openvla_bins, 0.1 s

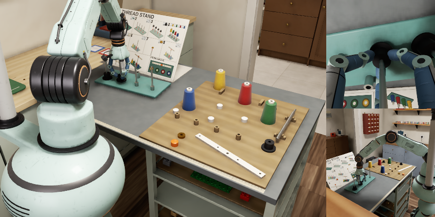R -195 -159 1494, 2 84 54, -36 -50 79, 24, tips 0 -19 146, 18 11 146, -16 10 147. Base. Camera 707, -2 -85 -53

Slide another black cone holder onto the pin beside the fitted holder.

128 129 129 128 128 128 16 128 128 128 128 128 128 128 128 128 128 128 128
